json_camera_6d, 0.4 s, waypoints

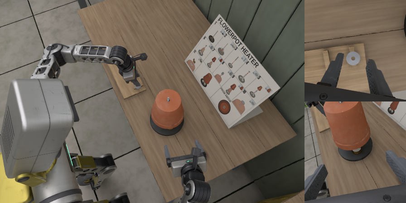R 108 164 898, -12 -47 87, 99 -16 5, 104. L -71 -104 1166, 31 40 86, 8 89 -44, 41. Base. Camera 1079, -3 -44 -90
{"right": {"position": [0.108, 0.164, 0.898], "rotation": [-0.121, -0.868, -0.482, 0.985, -0.163, 0.047], "gripper": 0.104}, "left": {"position": [-0.071, -0.104, 1.166], "rotation": [0.948, -0.207, -0.241, 0.083, 0.894, -0.440], "gripper": 0.041}, "base": [0.000, 0.000, 0.000]}

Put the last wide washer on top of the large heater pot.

{"right": {"position": [0.108, 0.164, 0.898], "rotation": [-0.121, -0.868, -0.482, 0.985, -0.163, 0.047], "gripper": 0.104}, "left": {"position": [-0.066, -0.082, 1.211], "rotation": [0.948, -0.207, -0.241, 0.083, 0.894, -0.440], "gripper": 0.041}, "base": [0.000, 0.000, 0.000]}
